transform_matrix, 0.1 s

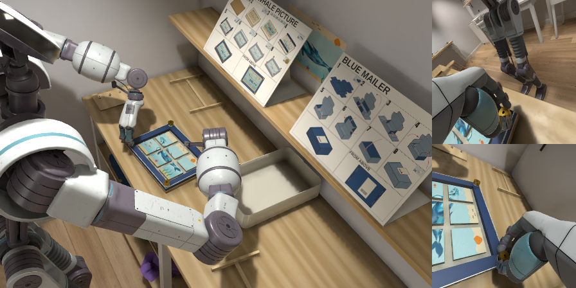R 661 110 54, -1 -1 -100, 59 81 -1, 13, tips 21 42 152, 33 76 154, 8 75 153. L 429 377 55, 1 -1 -100, 59 80 0, 13, tips 22 -41 153, 34 -75 154, 9 -75 154. Base. Camera -26 -972 1342, 40 61 -68, 86 -51 5
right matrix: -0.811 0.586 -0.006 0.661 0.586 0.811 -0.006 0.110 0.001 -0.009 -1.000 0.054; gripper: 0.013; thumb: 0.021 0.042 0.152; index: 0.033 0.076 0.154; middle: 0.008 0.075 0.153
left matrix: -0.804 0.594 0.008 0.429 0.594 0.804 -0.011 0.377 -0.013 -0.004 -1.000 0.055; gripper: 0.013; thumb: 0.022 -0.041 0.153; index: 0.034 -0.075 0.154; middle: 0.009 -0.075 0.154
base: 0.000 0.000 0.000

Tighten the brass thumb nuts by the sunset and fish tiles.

right matrix: -0.554 0.832 0.000 0.660 0.832 0.554 -0.008 0.111 -0.007 -0.005 -1.000 0.054; gripper: 0.000; thumb: 0.025 0.070 0.141; index: 0.031 0.061 0.149; middle: 0.008 0.062 0.147
left matrix: -0.516 0.857 0.001 0.428 0.857 0.516 -0.001 0.377 -0.002 0.000 -1.000 0.055; gripper: 0.000; thumb: 0.023 -0.060 0.147; index: 0.032 -0.066 0.151; middle: 0.008 -0.065 0.150
